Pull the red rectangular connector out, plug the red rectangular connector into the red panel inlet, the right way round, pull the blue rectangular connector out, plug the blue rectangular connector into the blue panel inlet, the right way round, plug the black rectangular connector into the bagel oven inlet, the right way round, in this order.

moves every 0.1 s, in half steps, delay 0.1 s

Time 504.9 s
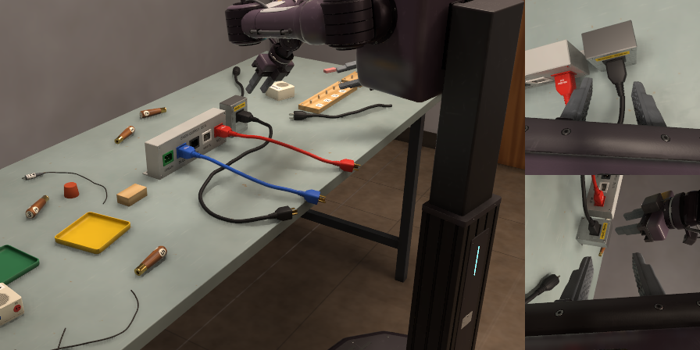C528 R558667723403522487481404482046e677595716 L498675717451582529573521565046e496604634

hold
hold
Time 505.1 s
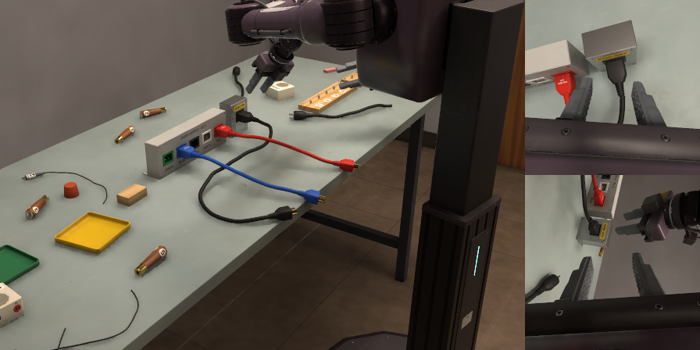C528 R558667723403522487481404482046e678595716 L498675717451582529573521565046e496604634

done
